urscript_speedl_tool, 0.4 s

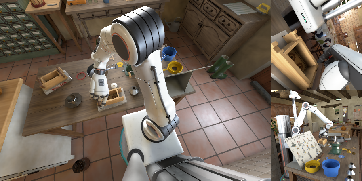R -256 653 288, -44 88 -17, 33 -2 -94, 78, tips 21 -1 176, 21 131 178, 9 64 89, -15 61 79, -31 59 72. Base. Camera 739, 0 88 47, 100 0 0

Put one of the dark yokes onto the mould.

speedl(in_tool([0.004, -0.001, 0.018, 0.02, 0.01, -0.01]), a=5)
rq_move(138)
set_thumb([0.000, 0.000, 0.000])
set_index([0.000, 0.000, 0.000])
set_middle([0.000, 0.000, 0.000])
set_ring([0.000, 0.000, 0.000])
set_little([0.000, 0.000, 0.000])
set_base([0.000, 0.000, 0.000])
